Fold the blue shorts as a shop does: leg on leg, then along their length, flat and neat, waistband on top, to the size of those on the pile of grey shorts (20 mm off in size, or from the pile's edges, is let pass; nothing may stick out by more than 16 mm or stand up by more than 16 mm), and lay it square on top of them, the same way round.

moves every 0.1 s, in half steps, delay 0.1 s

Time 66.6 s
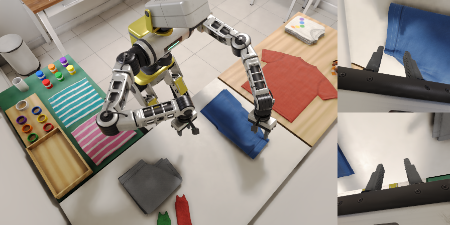C559 R513734364500600499426500433044e442679349 L604743362521595478436530571044e579679444

hold
R501500501 L501500501 B500500499
L503500503 B500500497
R504500501 L503500503 B500500495
R506500500 L504500504 B500500494
R507500501500498500500 L509500508500498500500 B500500492
R509500503 L510500513500496500500 B500500490
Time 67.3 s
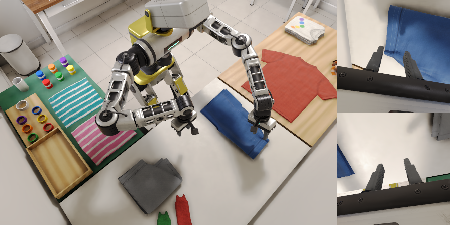C559 R512734364500600499425500434044e441679349 L603743361520595478437530572044e580679443

R511500503500496500500 L512500514500496500500 B500500488
R514500505500496500500 L513500515500496500500 B500500487
R517500505500496500500 L519500518500496500500e513486515 B500500485
R520500505500494500500 L519500520500496500500 B500500484
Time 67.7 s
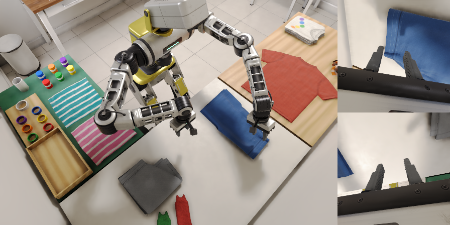C559 R511734364500600499424500435044e440679350 L602743360520595477437530572044e582678443

R522500506500494500500 L521498524500494500500 B500500482
R523500507500494500500 L525500527500494500500 B500500481
R525500508500494500500 L528500529500492500500 B500500480
R528500507501492498500 L529500531500492500500 B500500479
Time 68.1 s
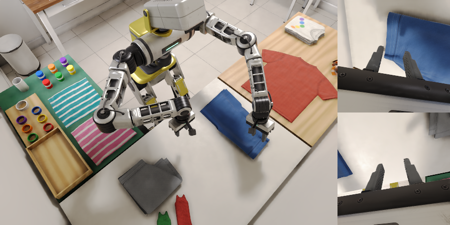C559 R510734364500600499424500436044e439679352 L601743359520595477438531573044e584675442

R529500508501492498500 L529500534500492500500 B500500478
R530500508500492500500 L532500534500492500500 B500500477
R531500508500492500500 L533500537500492500500 B500500477
R533500509500490500500 L533500536500492500500 B500500476
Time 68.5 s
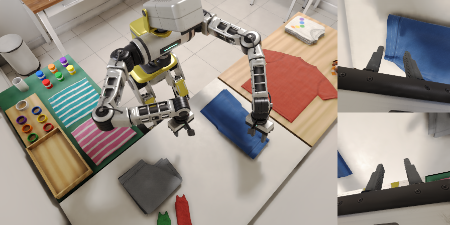C559 R509734364500600500423500436044e437679355 L600743358520595477439531573044e589673441

R535500509500490500500 L534500538502490501500e522486528 B500500476
R535500509500492500500 L537500539502490501500 B500500476
R535500508500492500500 L536500540500490500500 B500500476
R534500509500490500500 L537502539500490500500 B500500476
